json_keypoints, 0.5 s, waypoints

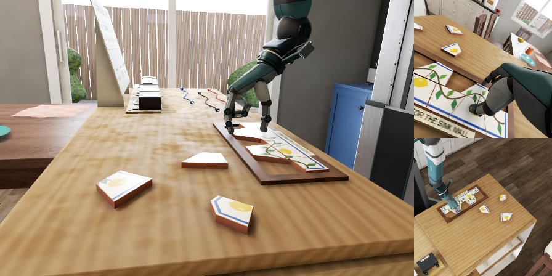R 473 99 41, 0 25 -97, 98 -17 -4, 36, tips 15 12 124, 15 82 126, 7 44 74. Camera 726 674 203, -26 -92 -29, -96 26 3
{"arm": {"points": [473.3, 68.3, 157.6, 445.6, 103.4, 42.7, 500.8, 94.0, 40.2], "thumb": [15.1, 11.9, 124.1], "index": [14.8, 82.0, 125.5], "middle": [6.6, 43.8, 74.2]}}

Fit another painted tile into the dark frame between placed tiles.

{"arm": {"points": [471.5, 68.3, 158.2, 439.3, 104.2, 43.7, 503.3, 93.2, 40.7], "thumb": [15.2, 4.9, 124.1], "index": [15.8, 88.5, 125.5], "middle": [6.6, 43.9, 74.0]}}
